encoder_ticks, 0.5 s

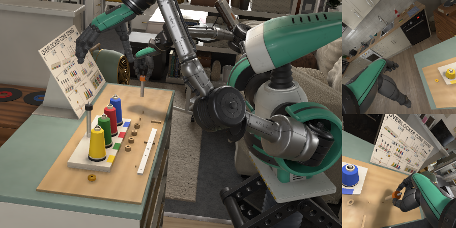R joints 52 107 -27 123 77 -80 65, 430 -449 1035, 0 1 -100, 77 -64 0, 10, tips 15 28 124, 17 62 125, 6 44 66, -9 40 59, -21 40 53. L joints 119 12 -40 59 47 -115 28, 583 120 1297, 0 -1 -100, -100 0 0, 96, tips 15 12 123, 21 -106 124, 4 -106 125, -13 -107 122, -28 -104 102. Torso joints 197. Base. Camera 602 1126 1627, -17 -89 -43, -99 15 8
2642,3269,1744,3449,2920,1142,2790,10,15,28,124,17,62,125,6,44,66,-9,40,59,-21,40,53,3404,2181,1597,2714,2577,738,2372,96,15,12,123,21,-106,124,4,-106,125,-13,-107,122,-28,-104,102,197,0,0,2048

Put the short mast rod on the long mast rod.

2720,2919,1892,3371,2768,849,2623,0,17,47,118,19,43,118,6,45,63,-10,41,57,-21,42,51,3406,2181,1597,2713,2577,739,2371,96,15,12,123,21,-106,124,4,-106,125,-13,-107,122,-28,-104,102,197,0,0,2048
